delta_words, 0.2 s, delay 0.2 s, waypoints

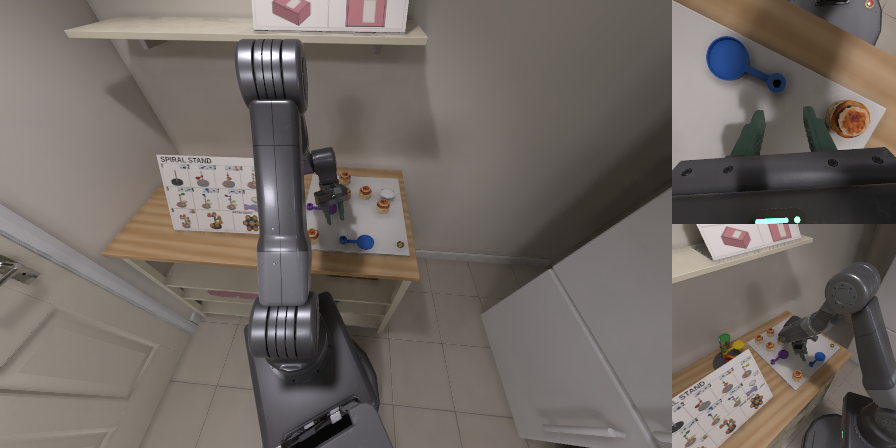R -2 634 554, 15 94 -30, -90 0 -45, 43. Base. Head -24 50. Camera 1578, 0 77 64, 100 0 0

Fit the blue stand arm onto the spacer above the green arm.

R right 30 down 34 near 36 ccw 13 B500500500 E500500
